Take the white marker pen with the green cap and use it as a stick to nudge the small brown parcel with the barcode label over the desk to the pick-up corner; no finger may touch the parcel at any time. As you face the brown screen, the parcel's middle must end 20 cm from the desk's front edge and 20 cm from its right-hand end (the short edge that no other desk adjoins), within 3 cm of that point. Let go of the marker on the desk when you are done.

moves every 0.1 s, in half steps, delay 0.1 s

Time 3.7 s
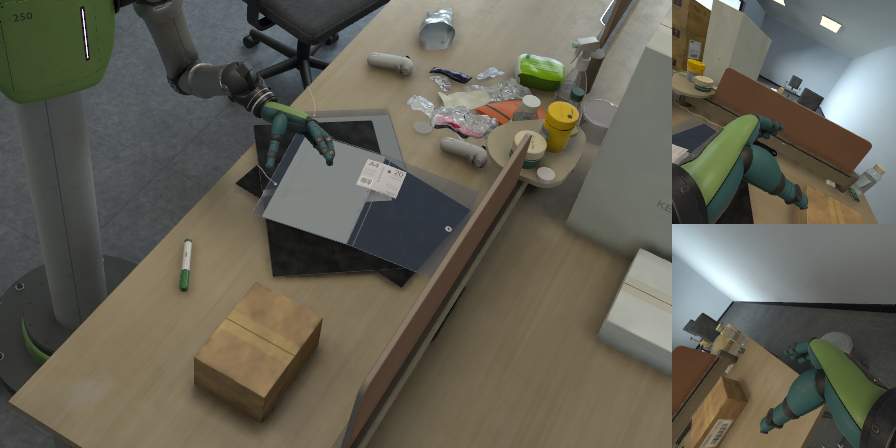C550 R389863484594533512503527404096t515488623i521606624m504606625r487607622l472604602e329875580 L523837578514539409402516492096t515512623i521394624m504394625r487393622l472396602e460876680

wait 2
Li501500500r500511501l500502501
Li502500500m501500500r500542494l502524507
Lm502500500r502563467l506554496
Lr503549448l507560467
Li501500500l505536455
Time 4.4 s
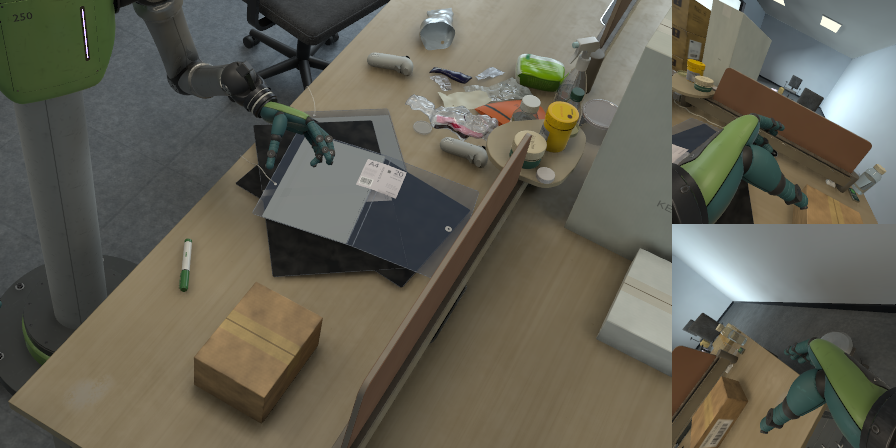C550 R389863484594533512503527404096t515488623i521606624m504606625r487607622l472604602e329875580 L523837578514539409402516492096t515512623i523395624m505394625r489452600l476440604e460876680

Ll501509467
Ll500499485
Li500502501r500499495
L491510499504500500500t500494501i500509501m500506500l500499497
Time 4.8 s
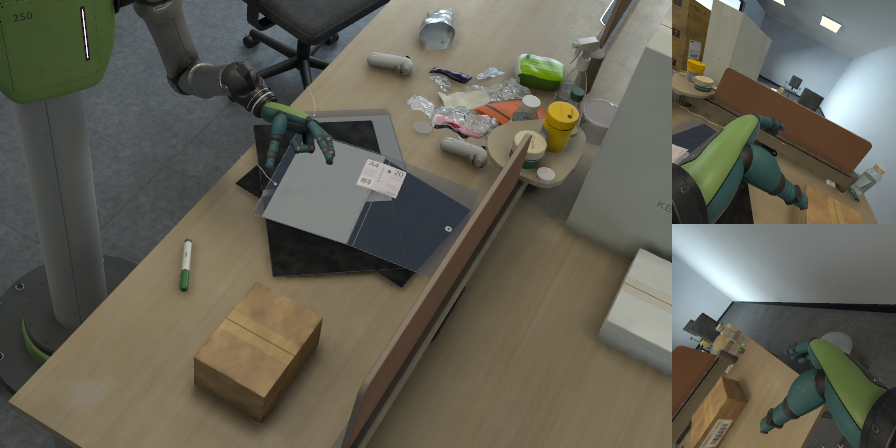C550 R389863484594533512503527404096t515488623i521606624m504606625r487607622l472604602e329875580 L523837578514539409402516492096t515512623i524395624m506394625r490461570l479462561e460876680

L477524499513498499500t500489501i500514501m500512500
L461540499522498500500t500489501i500512500m500512500
L450552497526498500500t500488500i500510500m500512500e473504502
L443560497531496500500t500488500i500511500m500512500e484500511
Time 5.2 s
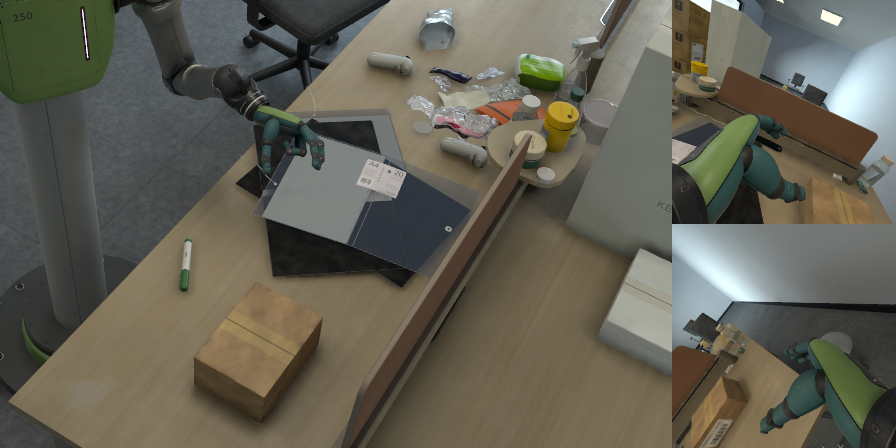C550 R389863484594533512503527404096t515488623i521606624m504606625r487607622l472604602e329875580 L516844578515549414402517493078t515501624i524410626m506406625r490460566l478461559e455877680

L440562497531496500500t500488500i500511500m500512500e486500510
L439562499531498500500t500488500i500511500m500512500e484500506
L439560499531498500500t500489500i500505500m500511500e498498506
L436560500531496500500t500491500i500506500m500505500e494502498
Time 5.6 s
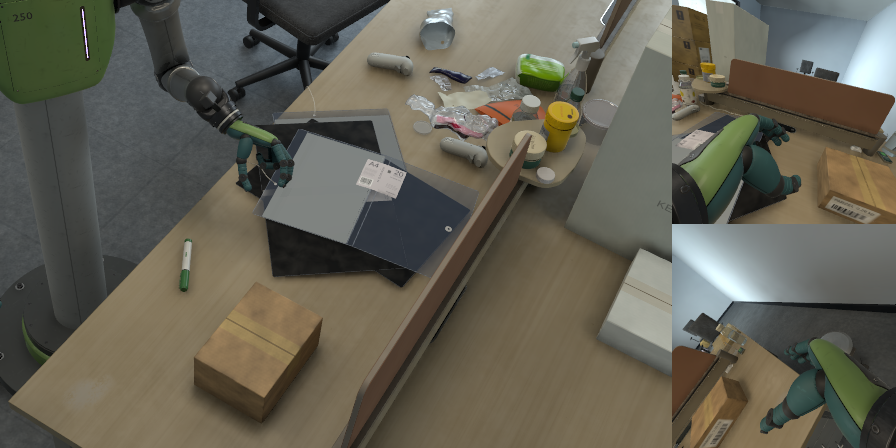C550 R389863484594533512503527404096t515488623i521606624m504606625r487607622l472604602e329875580 L503859578517567428402519494048t515485624i524424626m506422625r490460566l478461559e452877682

L438558501531498500500t500498500m501504500e500502493
L435560501532498502500t500501500i500501500m501500500e502502489
L438560501531498503500t500496499i500503499m500504499r500500499e512502484
L439560499529498502500t500498500i500500499m500501500r499500500e507504478
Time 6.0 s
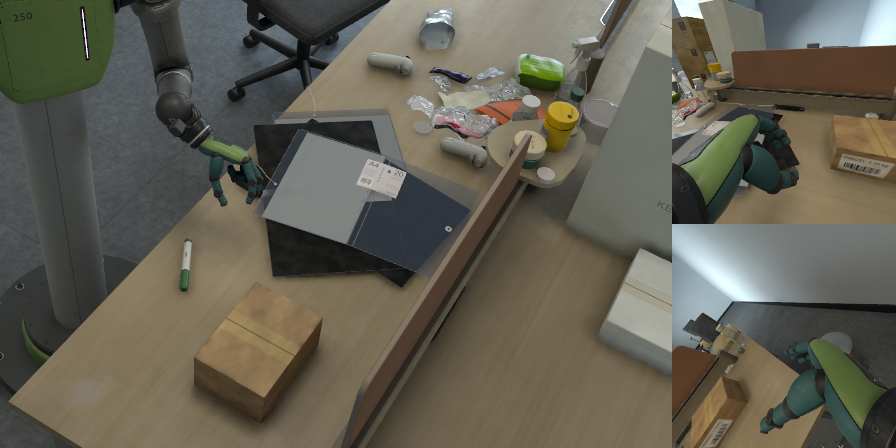C550 R389863484594533512503527404096t515488623i521606624m504606625r487607622l472604602e329875580 L489873579519582446402519496039t515481624i524427626m507427625r490460566l478461559e452877680

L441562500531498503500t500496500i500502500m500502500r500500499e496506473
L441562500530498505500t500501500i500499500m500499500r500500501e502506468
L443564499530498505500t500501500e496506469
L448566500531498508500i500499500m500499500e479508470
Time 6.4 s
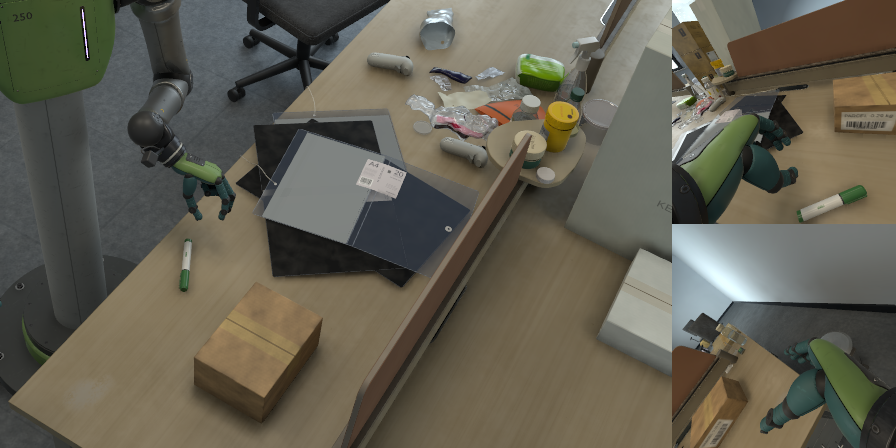C550 R389863484594533512503527404096t515488623i521606624m504606625r487607622l472604602e329875580 L476887580517593467402518498035t515478624i524429625m506428625r490460566l478461559e452879674

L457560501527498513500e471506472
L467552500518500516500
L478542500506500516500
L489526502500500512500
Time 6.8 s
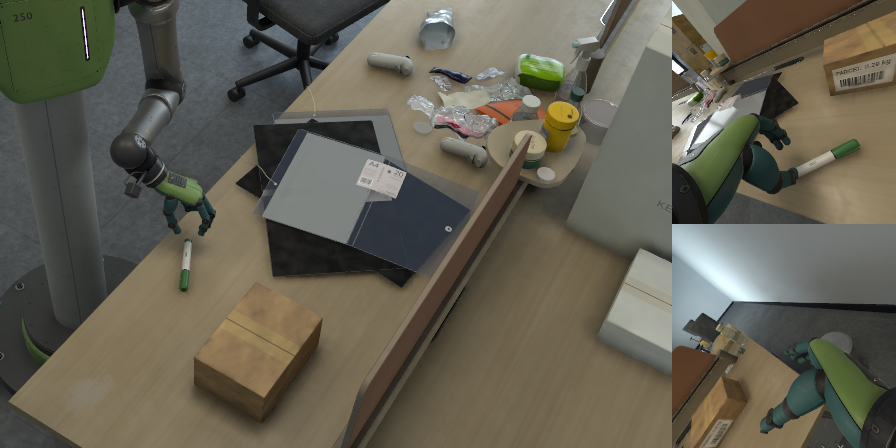C550 R389863484594533512503527404096t515488623i521606624m504606625r487607622l472604602e329875580 L467899580509598483400509500036t515479624i524428625m506428625r490460566l478461559e446880671

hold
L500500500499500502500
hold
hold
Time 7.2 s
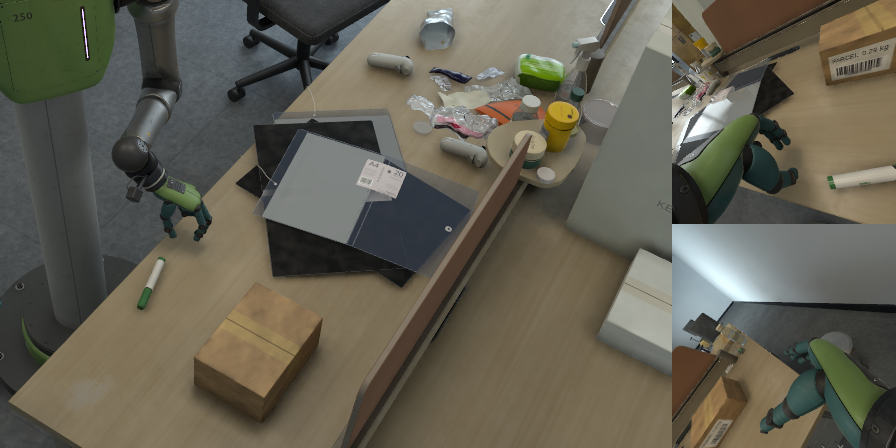C550 R389863484594533512503527404096t515488623i521606624m504606625r487607622l472604602e329875580 L466902581505598482400505499036t515479624i524428625m506428625r490460566l478461559e446880672

L492498490503504499500
L480496475509512501500
L469496463513516501500
L463496457513516501500
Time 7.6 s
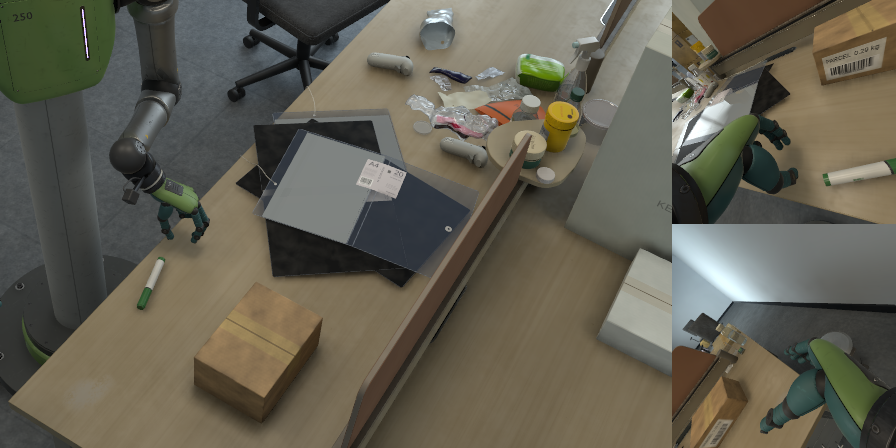C550 R389863484594533512503527404096t515488623i521606624m504606625r487607622l472604602e329875580 L463901577504599486400504505036t515479624i524428625m506428625r490460566l478461559e445880666

L461498454512516503500e494502442
L461504454514518504500
L469510463512516503500
L477516473510512504500
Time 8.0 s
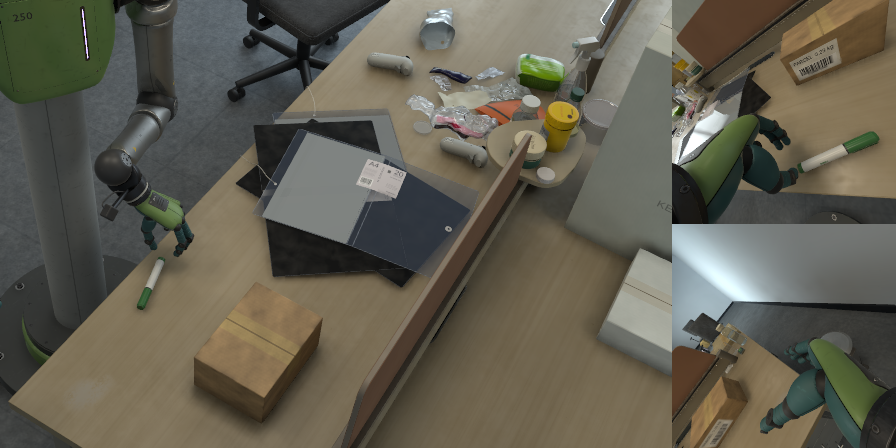C550 R389863484594533512503527404096t515488623i521606624m504606625r487607622l472604602e329875580 L455902568500600496402501518036t515479624i524428625m506428625r490460566l478461559e443880654

L488516485506508502500
hold
hold
hold
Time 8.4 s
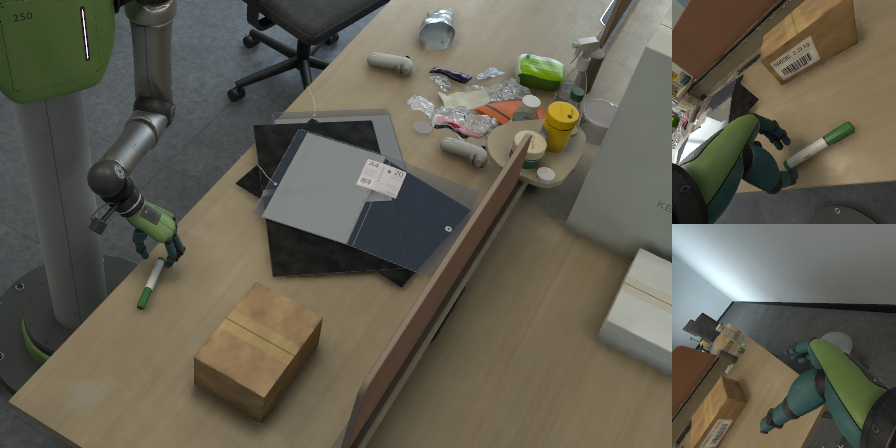C550 R389863484594533512503527404096t515488623i521606624m504606625r487607622l472604602e329875580 L452904565499600500403500523036t515479624i524428625m506428625r490460566l478461559e443880652

L500504500
L499508502
L499510502
L499512502501502503500
L500512500
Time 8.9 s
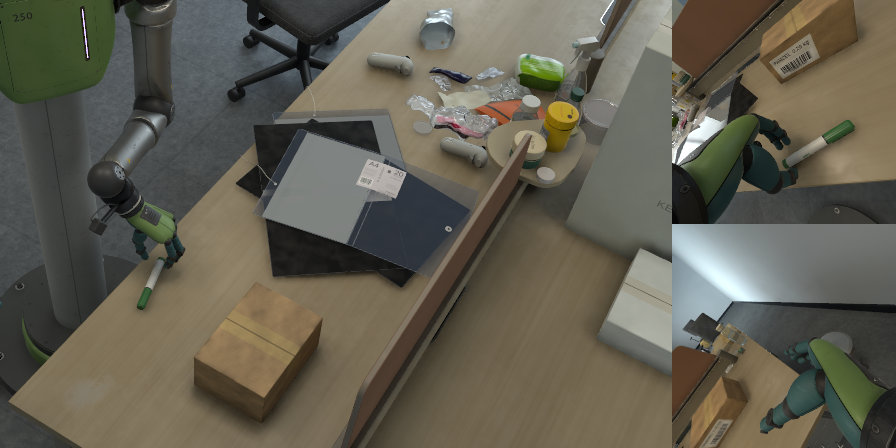C550 R389863484594533512503527404096t515488623i521606624m504606625r487607622l472604602e329875580 L452906565499600500403499523036t515479624i524428625m506428625r490460566l478461559e443880653

L500510500500500500500
L500510500
L499510502
L500512500
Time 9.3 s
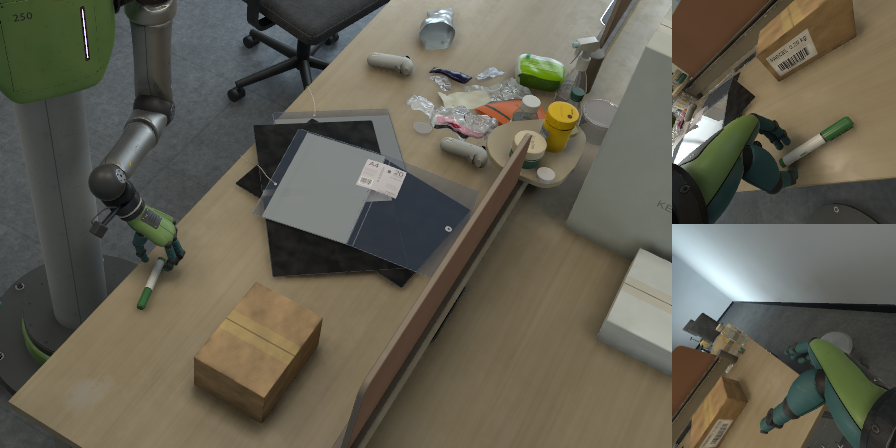C550 R389863484594533512503527404096t515488623i521606624m504606625r487607622l472604602e329875580 L452908566499600500403499523036t515479624i524428625m506428625r490460566l478461559e443880654

L498512499
L500510500
L500510500
L500512500
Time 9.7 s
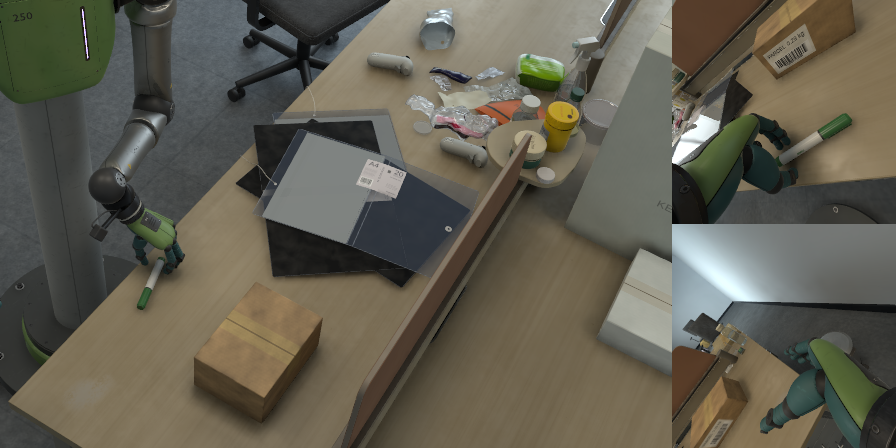C550 R389863484594533512503527404096t515488623i521606624m504606625r487607622l472604602e329875580 L452910565499600500403499523036t515479624i524428625m506428625r490460566l478461559e443880654

L500512500
L500500500
hold
hold
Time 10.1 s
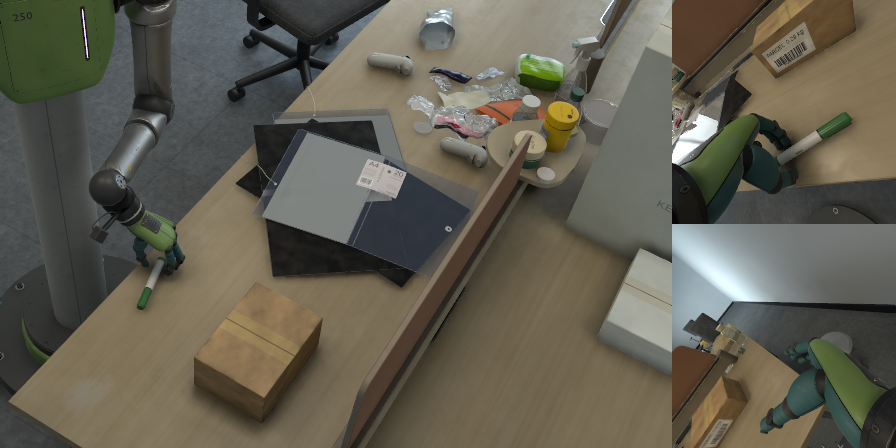C550 R389863484594533512503527404096t515488623i521606624m504606625r487607622l472604602e329875580 L452911565499600500403499523036t515479624i524428625m506428625r490460566l478461559e442880655

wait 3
L499502502
Lt500497500i500502500m500502500
Lt500495500i500504500m500505500
hold
Lt500496500i500504500m500505500
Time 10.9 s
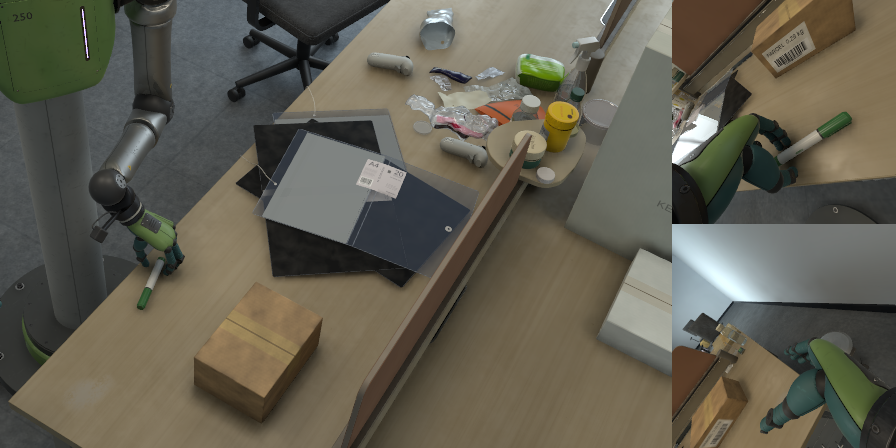C550 R389863484594533512503527404096t515488623i521606624m504606625r487607622l472604602e329875580 L452911566499600500403499523030t515475624i524430625m506431625r490460566l478461559e442880655

Lt500497500i500504500m500505500
Lt500497500i500504500m500505500
Lt500496500i500505500m500505500
Lt500496500i500505500m500505500
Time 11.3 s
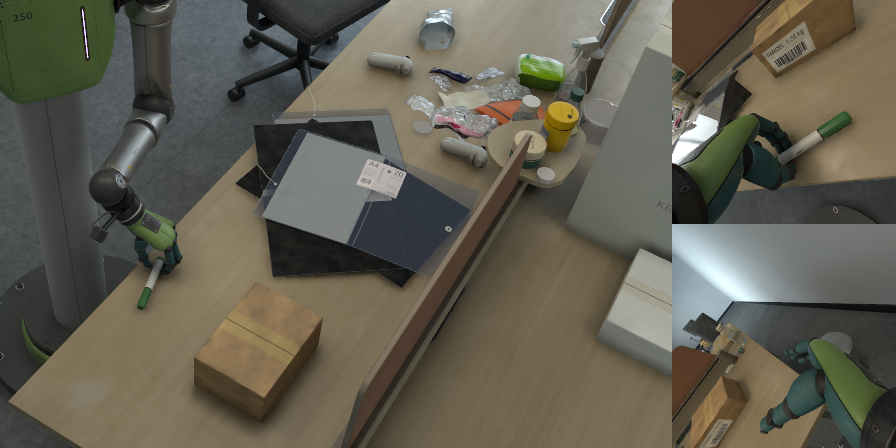C550 R389863484594533512503527404096t515488623i521606624m504606625r487607622l472604602e329875580 L452911566499600500403499523021t515472624i524434625m506437625r490460566l478461559e442880655

Lt500496500i500505500m500505500
Lt500496500i500505500m500505500
Lt500501500i500505500m500499500
Li500506500
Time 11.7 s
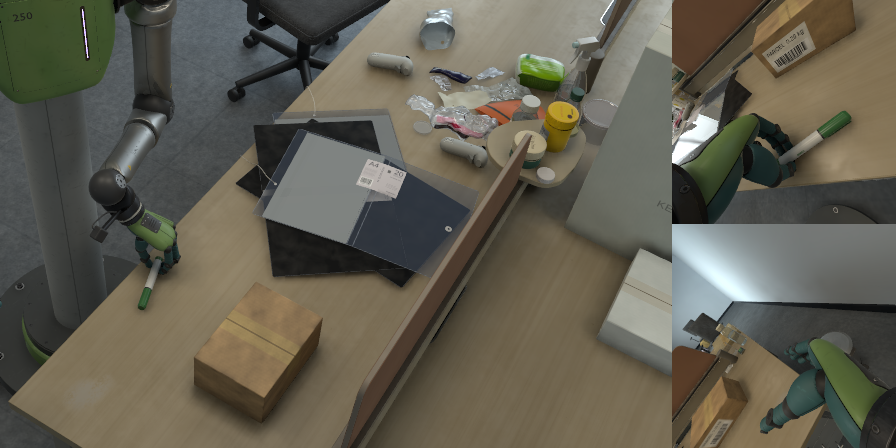C550 R389863484594533512503527404096t515488623i521606624m504606625r487607622l472604602e329875580 L452911566499600500403499523014t515469625i524439626m507441626r490460566l478461559e442880655

Lt500492498i499502499m500504498r500500499
L498504499t501484496i499504498m499508497r500500497l501500498
L500502500t502480494i498506497m499509497
L509488501498500499500i499508497r500500497l501500497
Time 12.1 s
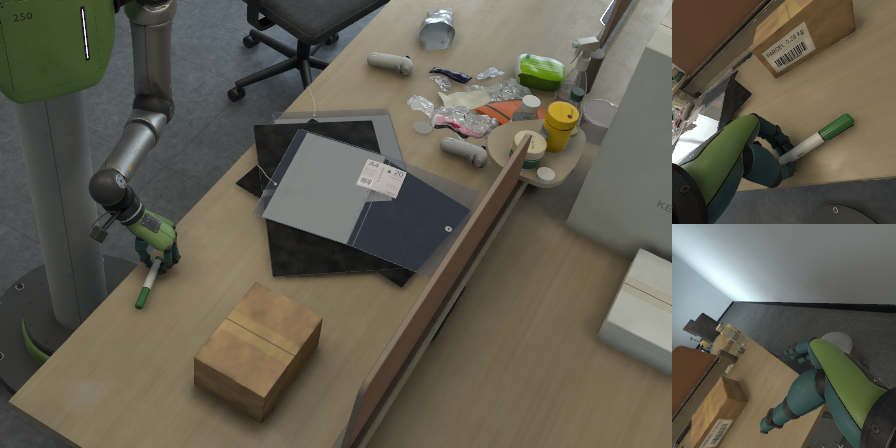C550 R389863484594533512503527404096t515488623i521606624m504606625r487607622l472604602e329875580 L452911565499600500403499523012t515468624i524440625m506441625r490460565l479461558e442880655

L520470498497498498500m500509496r500500497
L533454497493498496500r500500497l501500498
L549444498492496495500r500500497l500500498
L566440497490494494500
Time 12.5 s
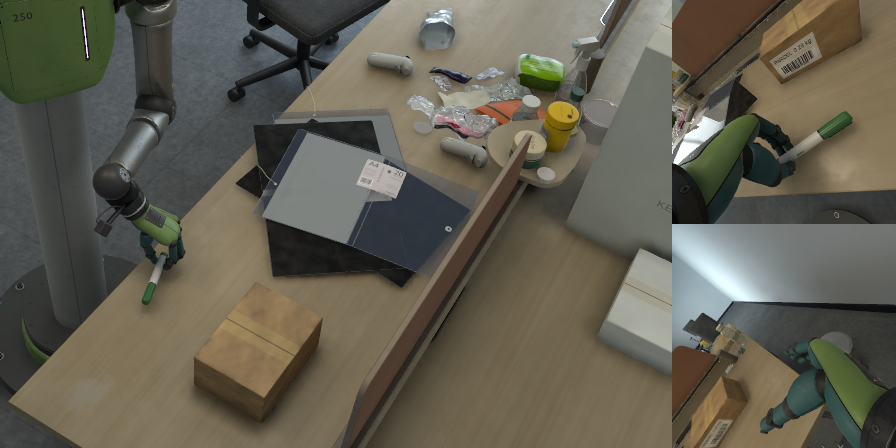C550 R389863484594533512503527404096t515488623i521606624m504606625r487607622l472604602e329875580 L457904565501600497403502522012t515468624i524441625m507441625r490460561l479461555e446880654

L578442493487494494500r500499497l500500498e544496495
L587448494487494494500e552496497
L590456493487494494500r500499498l500499498
L593464493487494494500
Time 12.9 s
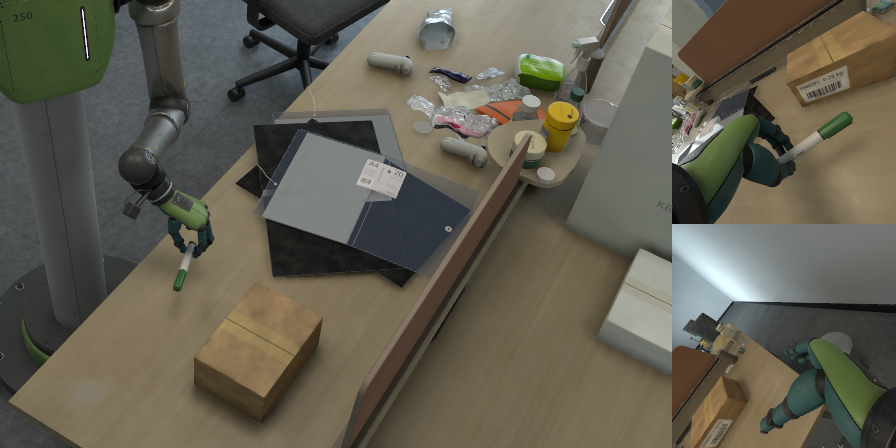C550 R389863484594533512503527404096t515488623i521606624m504606625r487607622l472604602e329875580 L475892564506599487402508517012t515468624i524441625m507441625r490460558l479460553e455879654

L595468492488492492500
L598472491487492494500r500499499l500499499
L599480490486492496500e546488498
L597486489488490497500e545488496
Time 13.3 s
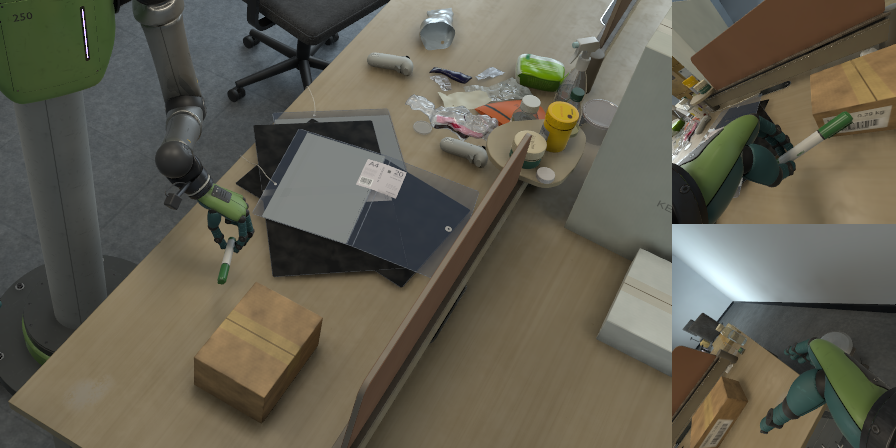C550 R389863484594533512503527404096t515488623i521606624m504606625r487607622l472604602e329875580 L497885562510597479401513511012t515468624i524441625m507441625r490459557l478459552e465877653

L598490487489490498500m499509496r499499499l500499499
L600494485490490501500
L601500484492488502500
L599506478493488503500
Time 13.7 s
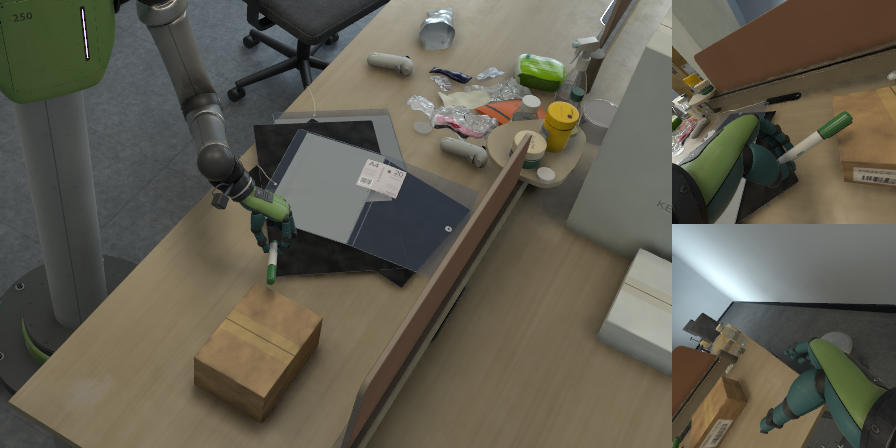C550 R389863484594533512503527404096t515488623i521606624m504606625r487607622l472604602e329875580 L519883558513595472401514502012t515468624i524441625m507441625r490458556l478458551e473874650

L597512474496488507500e538478463
L593524466499488509500e539474454
L580536461502490511500
L555550454505492510500
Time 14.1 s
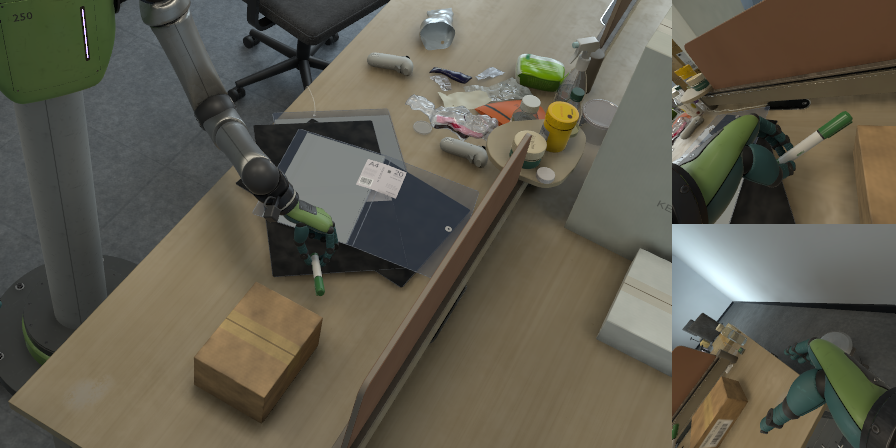C550 R389863484594533512503527404096t515488623i521606624m504606625r487607622l472604602e329875580 L540887552509595471401508493012t515468624i524441625m507441625r490458556l478458551e481869639

L530556453505492510500
L505550458505494508500
L492536471504496505500
L491522485503498502500
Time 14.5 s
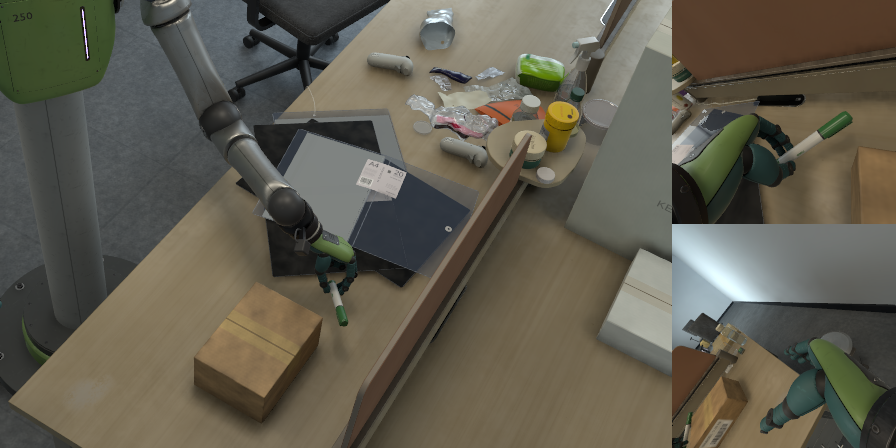C550 R389863484594533512503527404096t515488623i521606624m504606625r487607622l472604602e329875580 L545898543503597475401500488012t515468624i524441625m507441625r490458556l478458551e481865628

L496506495
hold
hold
L490500496
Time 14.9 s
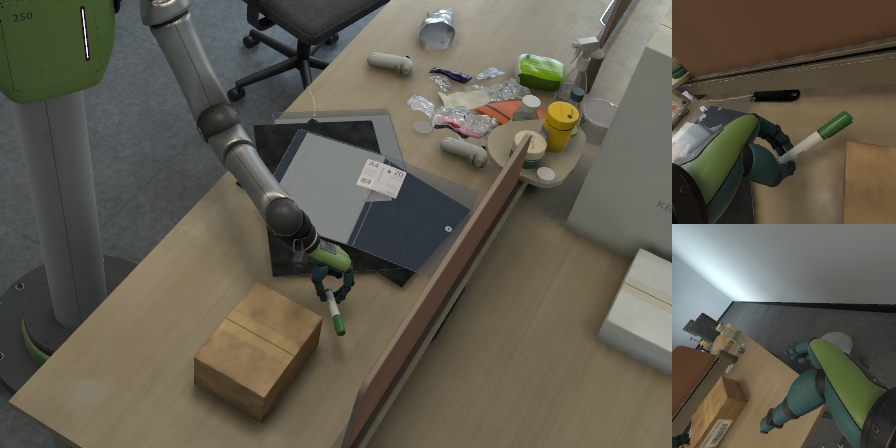C550 R389863484594533512503527404096t515488623i521606624m504606625r487607622l472604602e329875580 L544900542503597476401500487012t515468624i524441625m507441625r490458556l478458551e480865628

L482500495
L475498494500502500500
L474500493
L471500493e503502507
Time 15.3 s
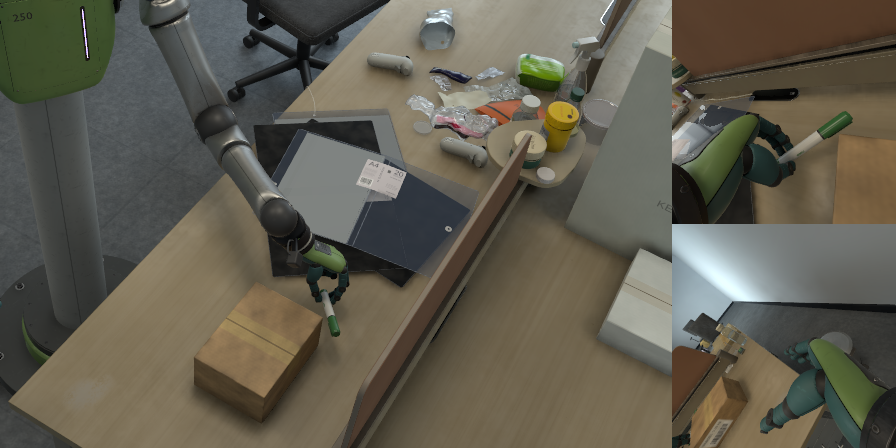C550 R389863484594533512503527404096t515488623i521606624m504606625r487607622l472604602e329875580 L540900541503597476401500488012t515468624i524441625m507441625r490458556l478458551e478866627

L468498494e511500512
L466500497e502504511
L461500499
L458500499
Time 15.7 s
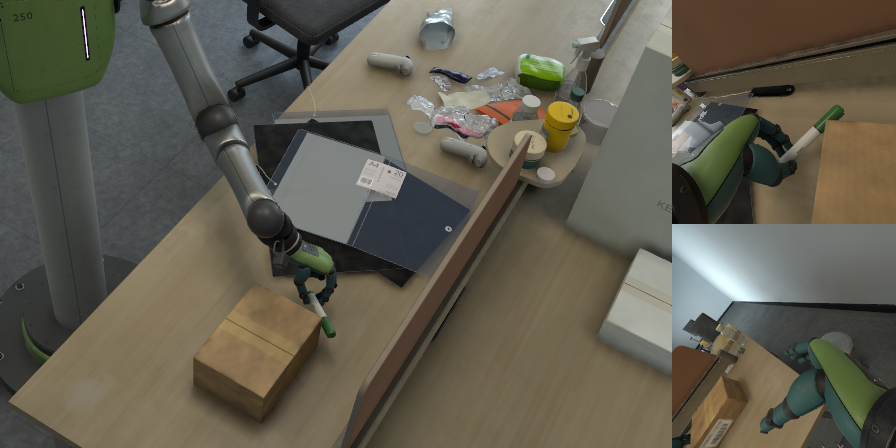C550 R389863484594533512503527404096t515488623i521606624m504606625r487607622l472604602e329875580 L533899540503597476401500488012t518468624i524439625m506443625r490458556l478458551e478867630

L458500502500502500500e495508511
L460500503t498483494r500499500e506504516
L462500504e501504513
L460500503
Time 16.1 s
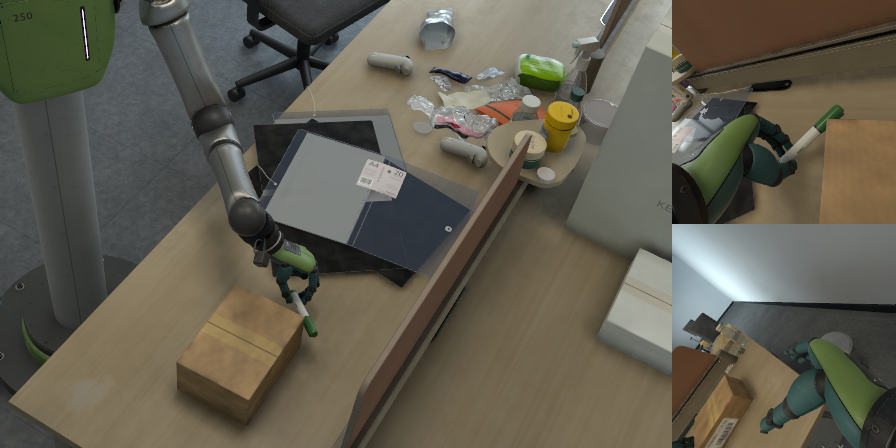C550 R389863484594533512503527404096t515488623i521606624m504606625r487607622l472604602e329875580 L524899540503597476401501489012t518468624i524439626m506443625r490457556l478458551e477868632

L459500505
L461500506t497483495i498510497
L461500506e498504511
L461500506e510500514
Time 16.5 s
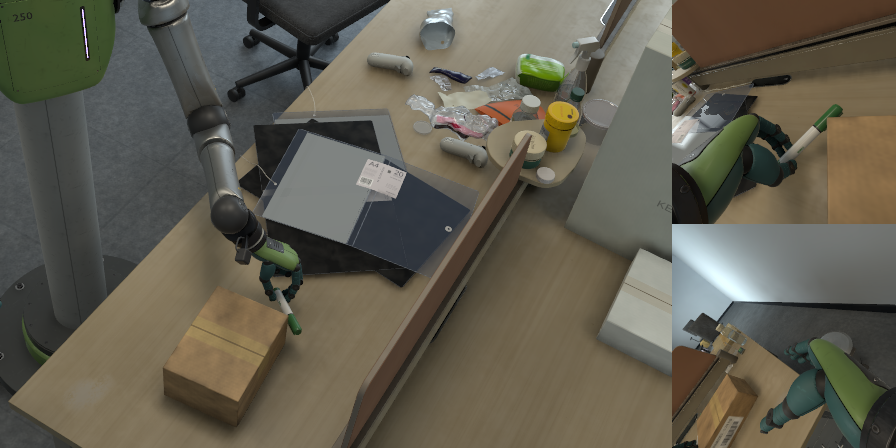C550 R389863484594533512503527404096t515488623i521606624m504606625r487607622l472604602e329875580 L515899541503597476401500489012t518467625i524439626m506443625r490457556l478458551e475870634

L462500507t496483494e502502511
L460500507e490508508
L460500507
L460500507
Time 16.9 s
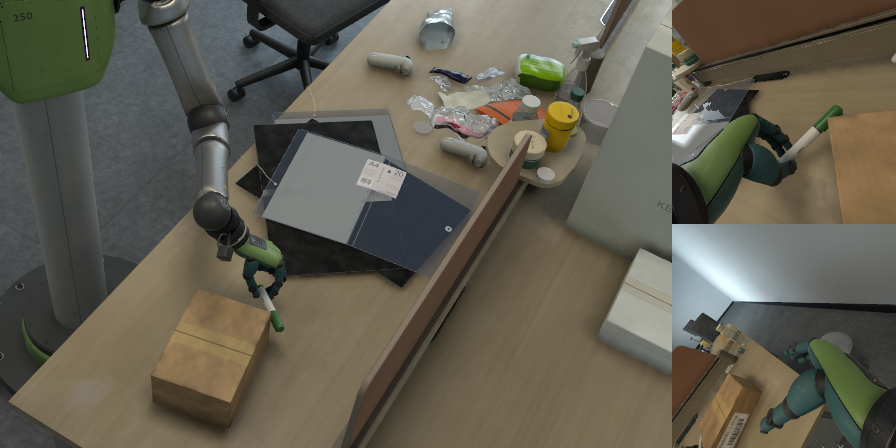C550 R389863484594533512503527404096t515488623i521606624m504606625r487607622l472604602e329875580 L507899543503597476401501489012t517467625i524439626m506443625r490457556l478458551e473871636

L460500507
L461500509
L464500508
L468500506t495483494m500507497
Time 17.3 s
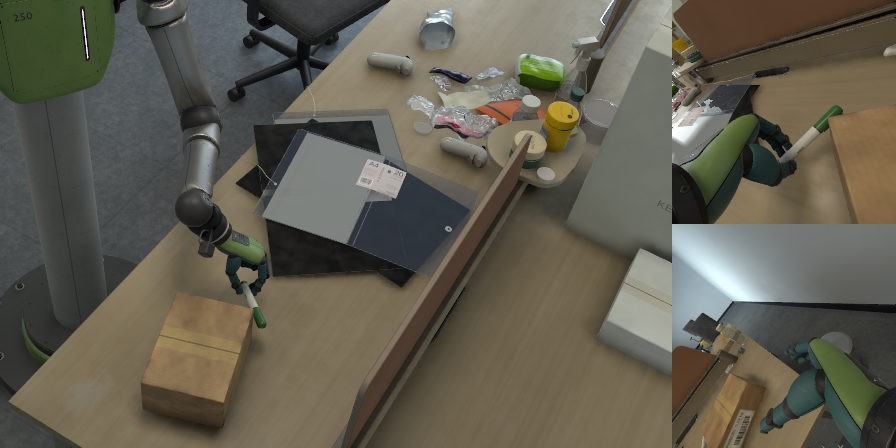C550 R389863484594533512503527404096t515488623i521606624m504606625r487607622l472604602e329875580 L498899545503597476401500489012t517468625i524439626m506443625r490457556l478458551e469873638

L479500503
L498500506
L516500505
L514500504
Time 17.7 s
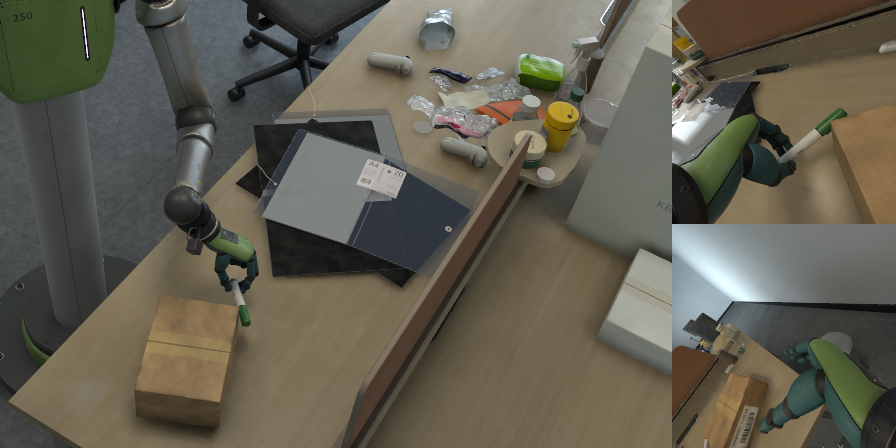C550 R389863484594533512503527404096t515488623i521606624m504606625r487607622l472604602e329875580 L496899546503597476401500489012t515467624i524440626m507441625r490457556l478458551e469874639

hold
hold
L509496496499510494500t500484494i499507497m499510495
L521492492499518490500
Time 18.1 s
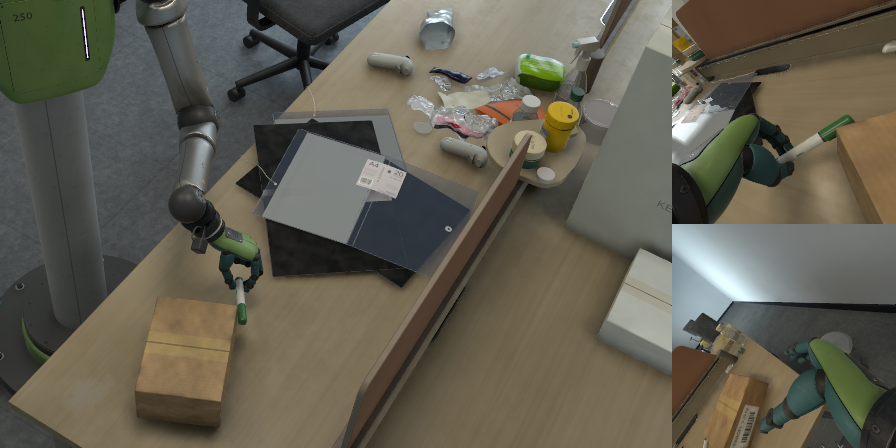C550 R389863484594533512503527404096t515488623i521606624m504606625r487607622l472604602e329875580 L497899546503597476401501490012t513467624i524441625m507441626r490457556l478458551e470873639

L533492490499526487500e541490521
L542492486498532485500t501483494m499509496e549486527
L545492486497534482500e551484528
L542494482498534485500
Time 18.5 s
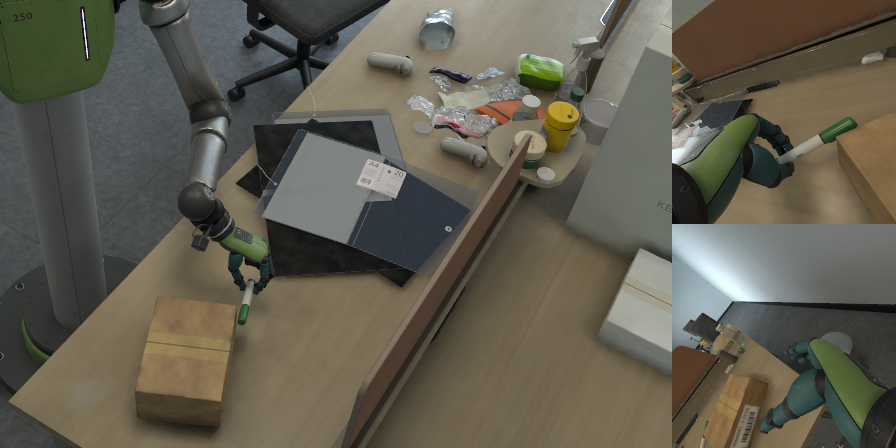C550 R389863484594533512503527404096t515488623i521606624m504606625r487607622l472604602e329875580 L505897543509596474401512511012t513468624i524442625m507441625r490457556l478458551e480870644

L542496479500534486500t502483495
L543494477501536484500
L541494474501536484500
L537496471501534487500
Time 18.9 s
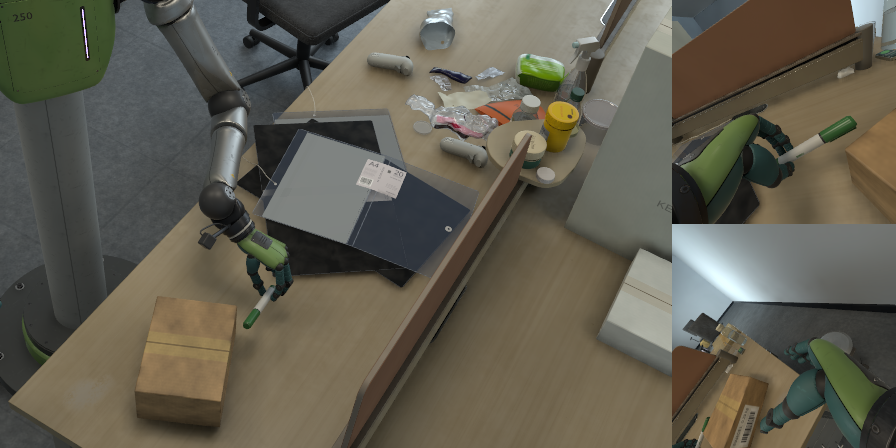C550 R389863484594533512503527404096t515488623i521606624m504606625r487607622l472604602e329875580 L514896538513595471410523536012t513468624i524442625m507441625r490457556l478458551e489866648

L536498466503536488500t503482494i499506498m498510496
L533498464505536489500
L529498462505536489500
L526498460504536490500
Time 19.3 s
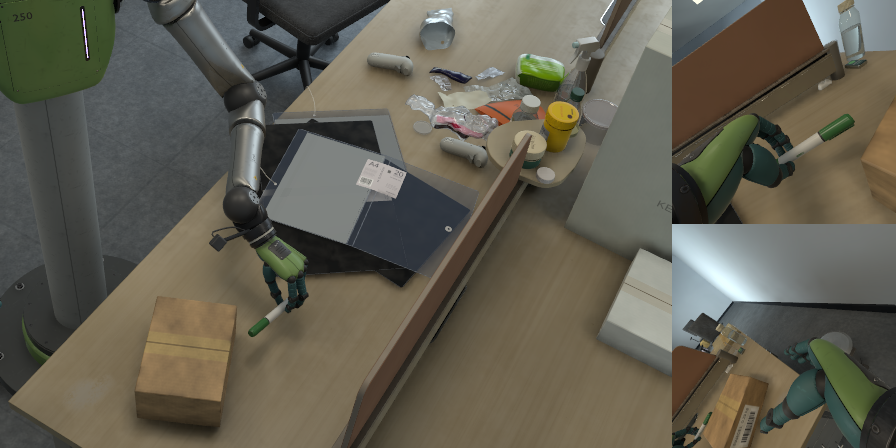C550 R389863484594533512503527404096t515488623i521606624m504606625r487607622l472604602e329875580 L522896531514595471426529560012t514468624i524441625m506441625r490457556l478458551e497860646

L520502458504536490500
L516502453505536492500
L511504453507538493500e531456463
L508506453506538494500e530454460
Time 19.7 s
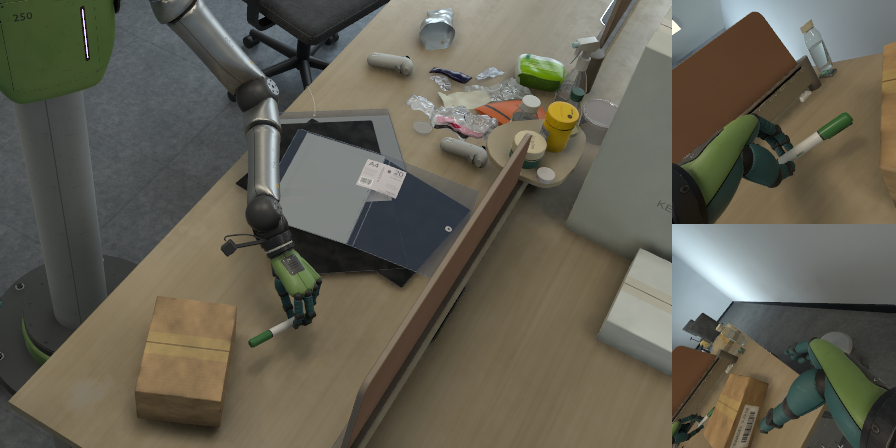C550 R389863484594533512503527404096t515488623i521606624m504606625r487607622l472604602e329875580 L526896521513595471447531579012t514468624i524441625m506442625r490457556l478458551e504852639

L506510457505536496500e524454458
L504512460505536496500
L502510471504530498500
L503506481503522499500
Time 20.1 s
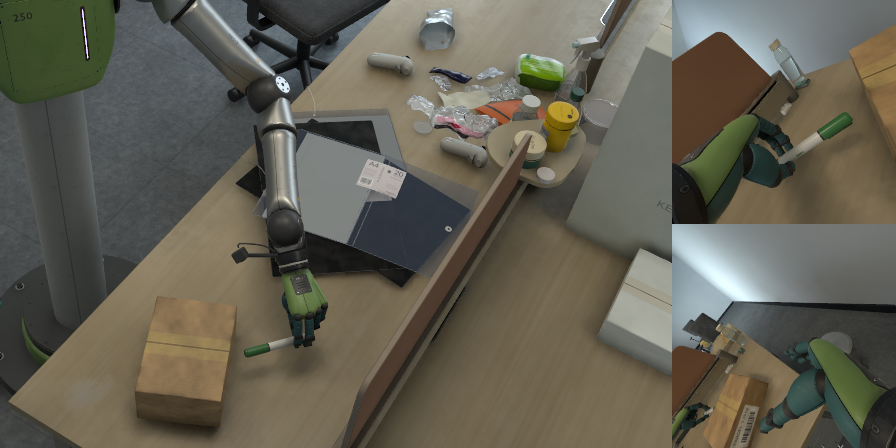C550 R389863484594533512503527404096t515488623i521606624m504606625r487607622l472604602e329875580 L527898512508596472472529592012t514468624i524441625m506442625r490457556l478458551e508842630

L502504489503512499500
hold
hold
L499500502499500502500
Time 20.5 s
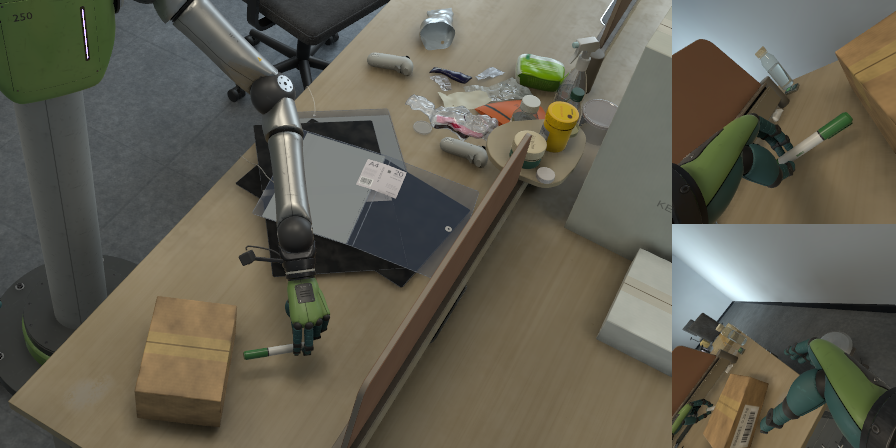C550 R389863484594533512503527404096t515488623i521606624m504606625r487607622l472604602e329875580 L527899510507596473479528594012t514468624i524441625m506442625r490457556l478458551e509840627

hold
L500500500
L498500499
L491498499
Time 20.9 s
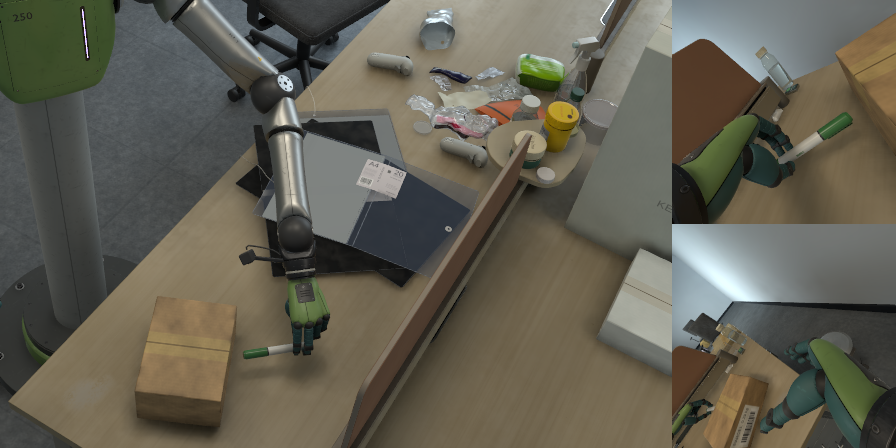C550 R389863484594533512503527404096t515488623i521606624m504606625r487607622l472604602e329875580 L527899510506596473479528594012t514468624i524441625m506442625r490457556l478458551e509840627

L482498498
L477500499
L474502500t503482495
L471500501500498500500
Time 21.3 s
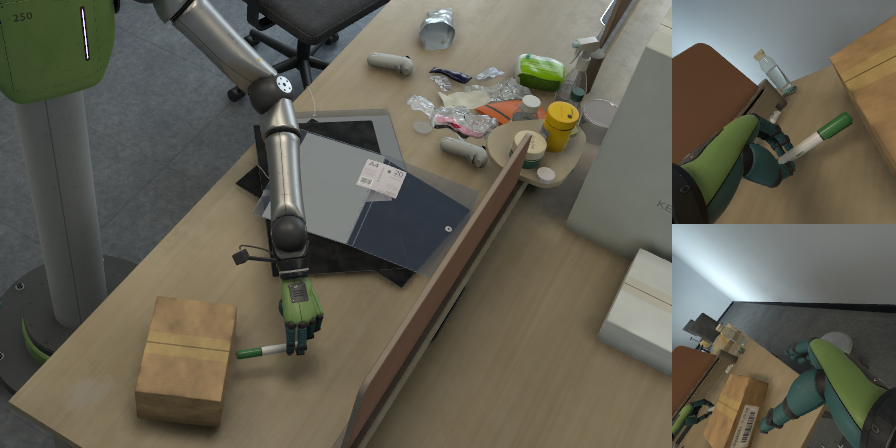C550 R389863484594533512503527404096t515488623i521606624m504606625r487607622l472604602e329875580 L523899510506596473479528594012t515468624i524441625m506442625r490457556l478458551e508842628

L468498498
L465500499
L462500500500498500500
L462500500
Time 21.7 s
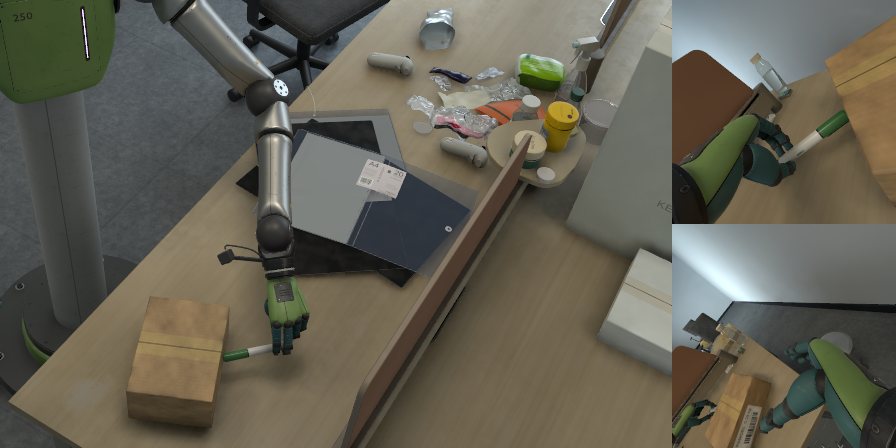C550 R389863484594533512503527404096t515488623i521606624m504606625r487607622l472604602e329875580 L515899510507596473478528593012t516468625i524440625m506442625r490457556l478458551e505845629

L462500500
L462500500
L461502501
L469500500500498500500
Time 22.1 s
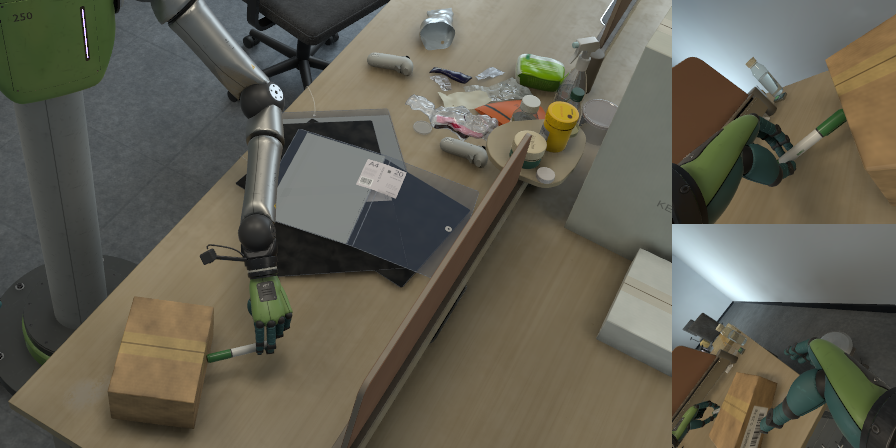C550 R389863484594533512503527404096t515488623i521606624m504606625r487607622l472604602e329875580 L507899510507596473477528593012t516468625i524440625m506442625r490457556l478458551e503849630

L479500499
L488500500
hold
hold
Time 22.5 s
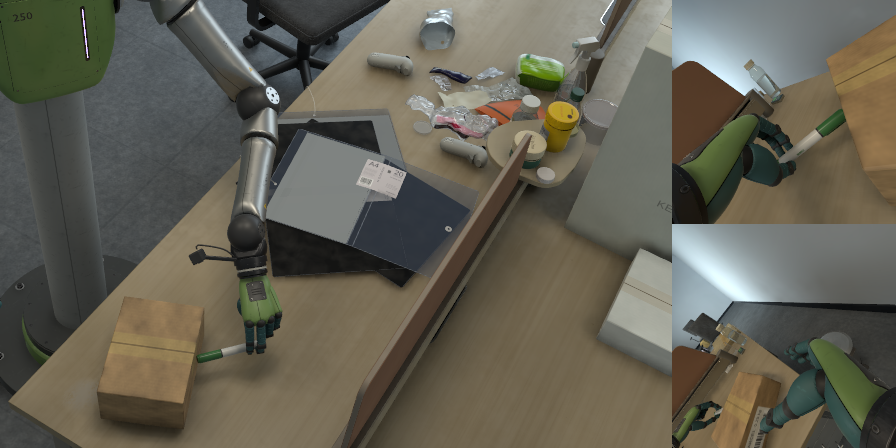C550 R389863484594533512503527404096t515488623i521606624m504606625r487607622l472604602e329875580 L504899510507596473476528593012t516468625i524440625m506442625r490457556l478458551e501850630

Lt500483494i498508498
L503498499
L515496495506500502500
L529498492512500503500
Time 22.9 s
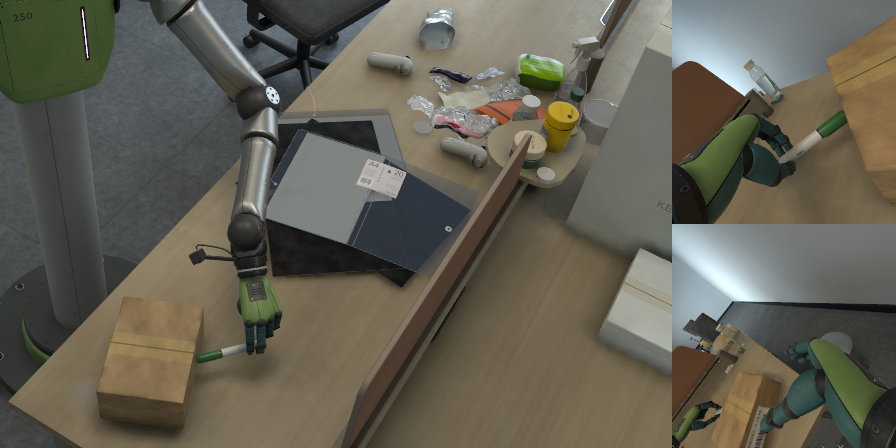C550 R389863484594533512503527404096t515488623i521606624m504606625r487607622l472604602e329875580 L505899509507597475476526594012t515468625i523440626m506442625r490457556l478458551e502849629

L541514488518500505500
L546534487523500505500
L541540488523500505500
L528540489523500505500
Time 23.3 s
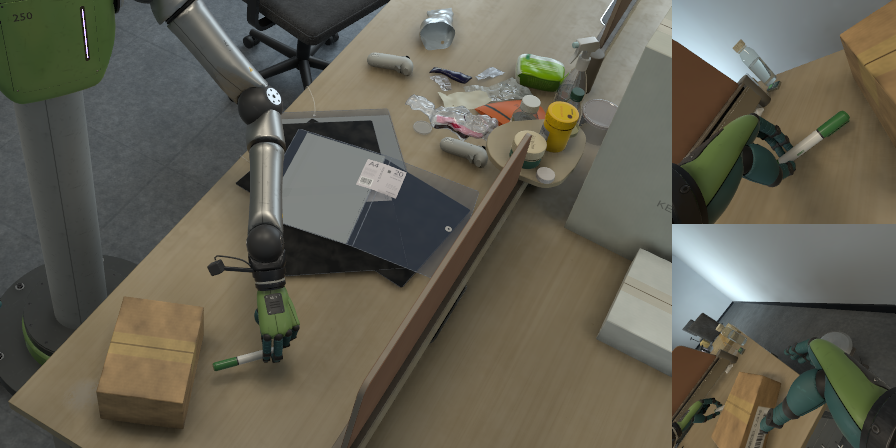C550 R389863484594533512503527404096t515488623i521606624m504606625r487607622l472604602e329875580 L514905507503599490476510596012t515468625i523440626m506442625r490457556l478458551e501843619

L518532495518500505500
L512522496512500503500
L506510499
L501502498
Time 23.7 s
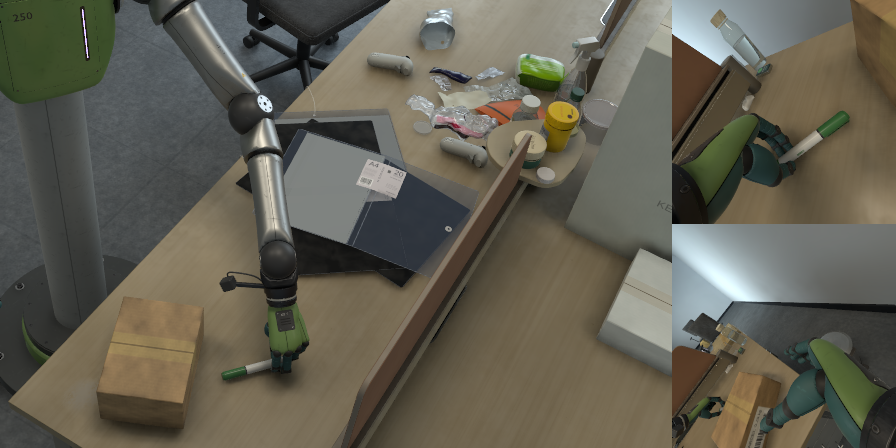C550 R389863484594533512503527404096t515488623i521606624m504606625r487607622l472604602e329875580 L517910507500600500476500597012t515468625i523440626m506442625r490457556l478458551e497840611

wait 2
L500500500
L500504500
L500508500
L500508500
